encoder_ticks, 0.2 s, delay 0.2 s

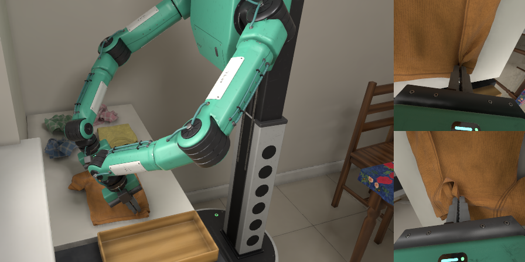R joints 56 8 -97 59 87 -77 -39, 496 -7 809, -42 2 -91, 91 1 -42, 2. L joints 52 33 -95 79 81 -78 -42, 450 208 802, -44 2 -90, -90 -1 44, 3. Torso joints 838. Base. Camera 679 1141 1633, -36 -80 -49, -92 38 7
2680,2138,943,2721,3033,1171,1609,2,2638,2424,970,2945,2967,1163,1568,3,838,0,0,2048

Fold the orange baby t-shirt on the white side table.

2680,2139,944,2721,3034,1170,1607,1,2638,2424,971,2943,2968,1162,1566,1,838,0,0,2048
